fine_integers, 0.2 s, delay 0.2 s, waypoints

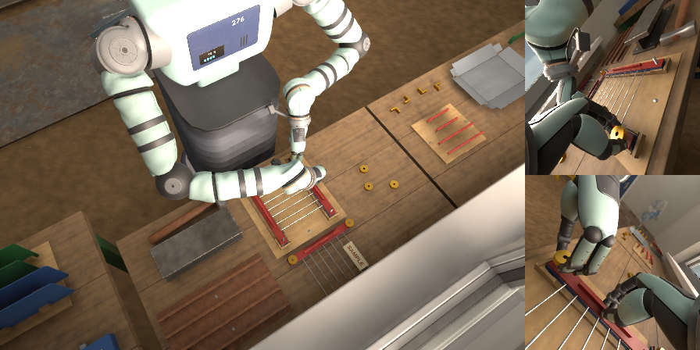R 417 91 32, -1 0 -100, 0 100 0, 1, tips 12 33 104, 20 46 105, 6 46 105. L 318 90 44, 1 0 -100, -91 42 -1, 17, tips 13 -24 104, 20 -54 105, 4 -53 105. Base. Camera 709 -263 1001, -37 22 -90, 52 85 0
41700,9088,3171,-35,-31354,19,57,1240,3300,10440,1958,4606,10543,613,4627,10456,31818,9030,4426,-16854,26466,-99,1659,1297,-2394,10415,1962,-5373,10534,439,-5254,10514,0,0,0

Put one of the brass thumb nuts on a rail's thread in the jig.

41699,9064,2964,-38,-31458,4,0,1365,5121,9709,1743,3740,10145,481,3792,10075,31714,8859,3626,-10830,29481,10,111,1529,-4986,9422,1814,-3923,10028,509,-3966,9910,0,-30,-2
